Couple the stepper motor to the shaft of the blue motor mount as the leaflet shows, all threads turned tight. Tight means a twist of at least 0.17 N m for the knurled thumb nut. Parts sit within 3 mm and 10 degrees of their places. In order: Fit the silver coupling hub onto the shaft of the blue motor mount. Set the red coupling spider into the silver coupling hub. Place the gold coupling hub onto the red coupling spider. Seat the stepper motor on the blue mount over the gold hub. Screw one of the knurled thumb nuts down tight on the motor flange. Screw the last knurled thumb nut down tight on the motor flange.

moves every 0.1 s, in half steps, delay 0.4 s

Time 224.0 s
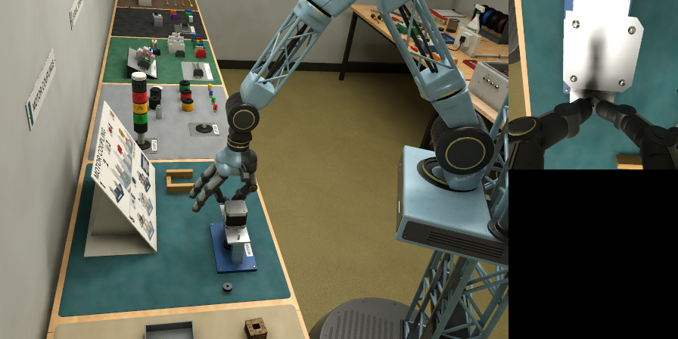C534 R505701519497600499402497482003t500487672i530603673m500513675r470605671e571537526

hold
hold
R504512502502512498500
R504514504502524498500
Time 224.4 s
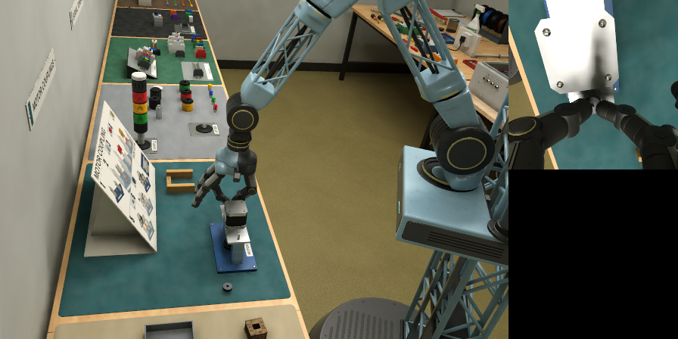C534 R505701519497600500400497503003t500487672i530598675m500513675r470597675e571537522

R504514504500532498500
R504512504500530498500
R504512504500520498500
hold
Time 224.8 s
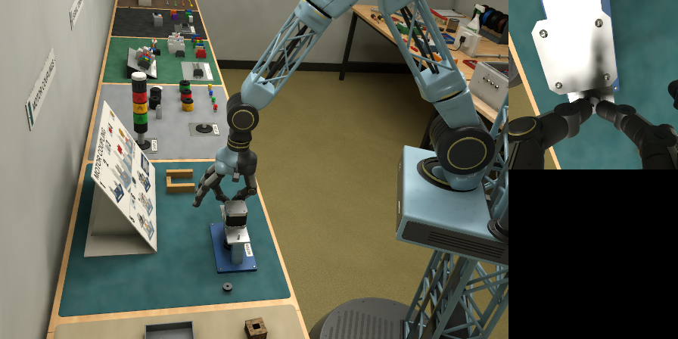C534 R505701519497600500400497507003t500487672i530595676m500513675r470595676e571536522

hold
R504506504t500517491m500467481
R504500504t500509496i500507496m500478489r500507496
Rt500491501i500517491m500501499r500519490
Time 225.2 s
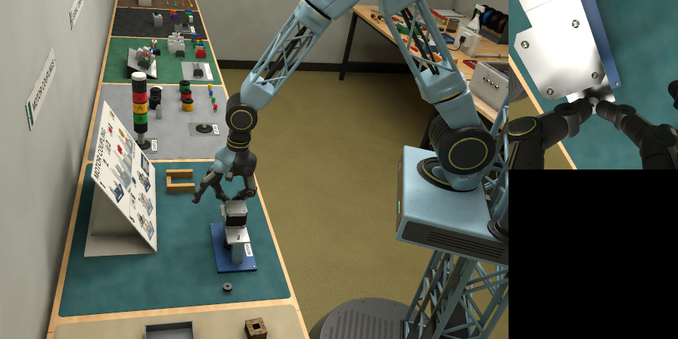C534 R505701519497600500403497523003t500487672i530595676m500513675r470595676e571536519

R504498502t500479503i500526484m500518502r500522487
R504490502500502496500t500476504i500520487m500522503r500519488
R502476500t500478503i500514489m500521503
R498454502500500496500t500490501i500507494m500510501
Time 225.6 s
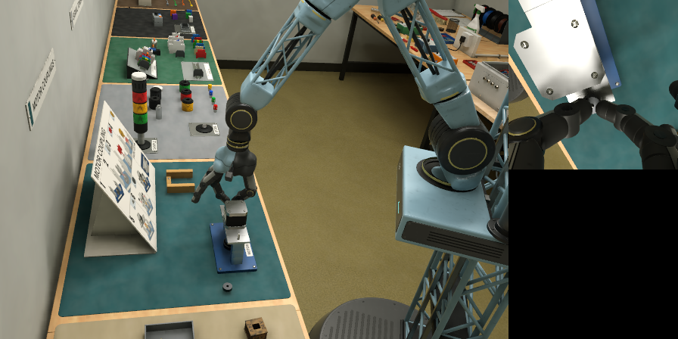C534 R505701519498600500403498523003t500487672i530596676m500513675r470596676e571536519

R500432500t500497500m500502500r500506494
R500420498t500501500
R500422494
R500440478
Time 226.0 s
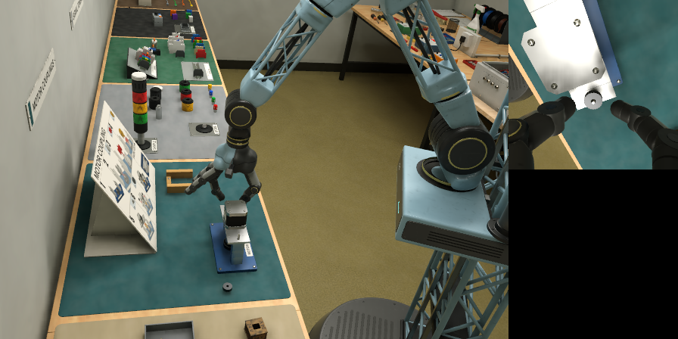C534 R506699520499600500403499524042t500467676i530620661m500531678r470618662e572535519

R499460458
R501482428
R500498404500498500500
R502518382500496500500
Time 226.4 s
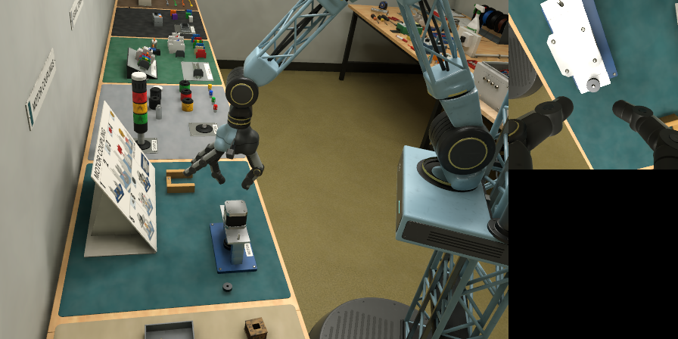C534 R506682519500600500403500524047t500464676i530625657m500534678r470624657e582529518

R502536372
R502556368500498500500
R502568372500498500500
R502574384
